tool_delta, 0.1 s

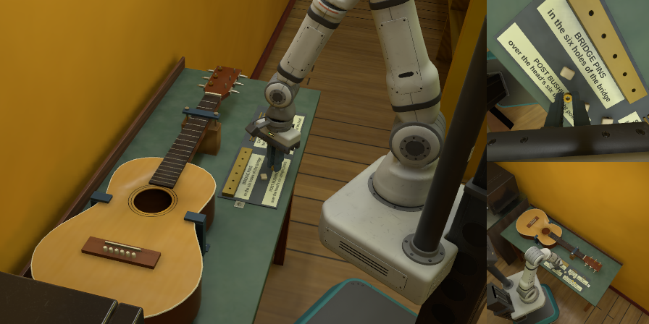R 126 912 1180, 0 100 0, -71 0 70, 12. Base. Camera 940, 3 61 79, 100 -5 0

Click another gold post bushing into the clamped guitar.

R491532474500500514488 B500500500
